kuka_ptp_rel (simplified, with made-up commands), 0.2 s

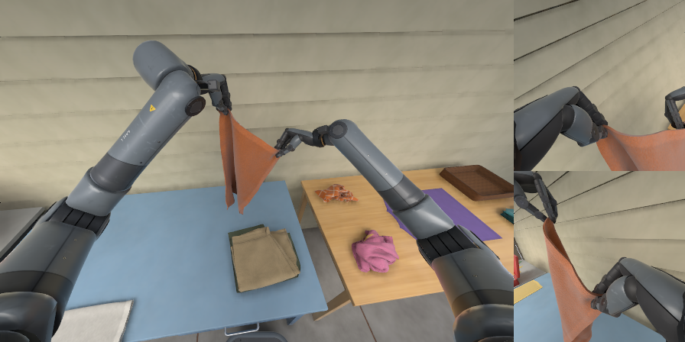R joints 40 45 -23 97 90 -57 20, 636 -75 1315, -20 69 -70, 89 42 17, 0, tips 16 36 124, 24 51 125, 6 51 126, -13 47 121. L joints 52 42 -23 114 40 -79 43, 646 92 1473, 34 -23 -91, -90 21 -38, 0, tips 15 -36 124, 24 -50 125, 6 -50 125, -13 -48 121. Torso joints 927. Base. Head 0 43. Camera 133 0 1687, 73 0 -68, 0 -100 0

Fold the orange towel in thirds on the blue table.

R: PTP_REL {A1 -0.73, A2 3.79, A3 -0.35, A4 5.81, A5 -5.23, A6 1.87, A7 4.21}
L: PTP_REL {A1 -1.24, A2 0.77, A3 0.55, A4 2.01, A5 -0.12, A6 -0.70, A7 0.33}
